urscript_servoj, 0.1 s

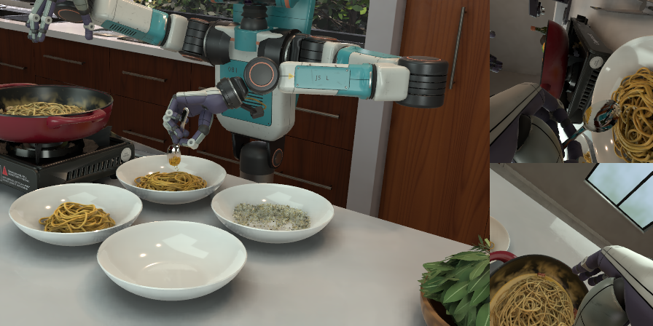R joints 114 36 -72 97 73 -103 65, 559 -130 307, 0 0 -100, 99 -17 0, 93, tips 15 -10 122, 21 103 119, 4 105 123, -13 105 119, -28 101 98. L joints 101 69 -95 126 76 -31 -27, 517 136 121, 64 -7 -77, -11 98 -17, 0, tips 18 -32 105, 20 -49 107, 6 -31 89, -8 -32 100, -18 -32 71. Torso joints 353. Camera 1412 922 490, -78 -53 -32, -58 81 5
servoj([1.9825, 0.6367, -1.2568, 1.6991, 1.2789, -1.8052, 1.1287]) # right
rq_move(0) # right
set_thumb([0.015, -0.010, 0.122]) # right
set_index([0.021, 0.103, 0.119]) # right
set_middle([0.004, 0.105, 0.123]) # right
set_ring([-0.013, 0.105, 0.119]) # right
set_little([-0.028, 0.101, 0.098]) # right
servoj([1.7646, 1.2002, -1.6571, 2.2067, 1.3321, -0.5429, -0.4763]) # left
rq_move(255) # left
set_thumb([0.018, -0.032, 0.105]) # left
set_index([0.020, -0.049, 0.107]) # left
set_middle([0.006, -0.031, 0.089]) # left
set_ring([-0.008, -0.032, 0.100]) # left
set_little([-0.018, -0.032, 0.071]) # left
set_torso([0.353])

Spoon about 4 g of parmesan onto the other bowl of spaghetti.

servoj([1.9857, 0.6352, -1.2558, 1.6973, 1.2798, -1.8074, 1.1280]) # right
servoj([1.7924, 1.2239, -1.7079, 2.2200, 1.3418, -0.4594, -0.5803]) # left
set_thumb([0.017, -0.033, 0.104]) # left
set_index([0.021, -0.046, 0.106]) # left
set_middle([0.005, -0.034, 0.096]) # left
set_ring([-0.007, -0.028, 0.095]) # left
set_torso([0.351])
